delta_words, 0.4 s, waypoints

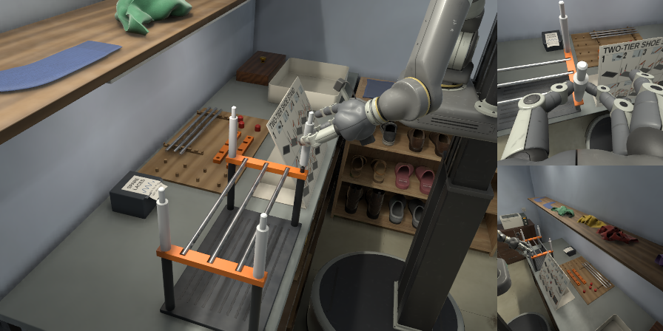R 184 511 939, -66 61 43, 55 0 84, 17, tips 0 -22 175, 30 95 176, 0 18 177, -30 95 176. Base. Camera 820, 3 54 84, 100 -5 0

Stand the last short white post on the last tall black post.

R down 14 near 2 close 15t500507497i500500500m500489496r500500500 B500500500
